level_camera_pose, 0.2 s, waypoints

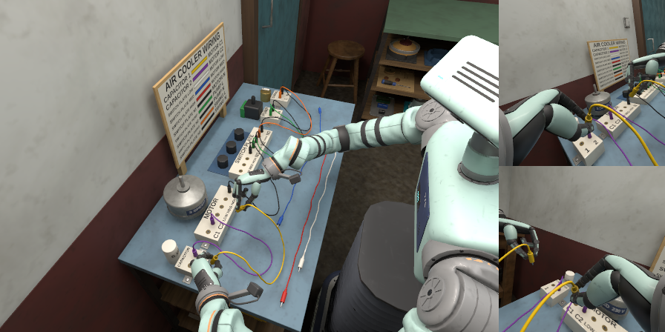R -37 656 458, -32 77 -56, -94 -33 7, 2, tips 9 26 105, 14 45 106, 6 37 55. L -95 656 306, 14 76 63, 74 34 -58, 1, tips 14 -31 104, 13 -51 106, 6 -38 55. Base. Camera 1581, -1 74 68, 100 2 0
R491664365468577444406467507002t500500500i500500500m500500500 L476664326514576563574534442001t500500500i500500500m500500500 B500500500

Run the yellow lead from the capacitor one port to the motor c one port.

R481666362470573439406467507000t504516495i501491497m500500499 L469666331519573566574533442000t500491497i501508497m500500499
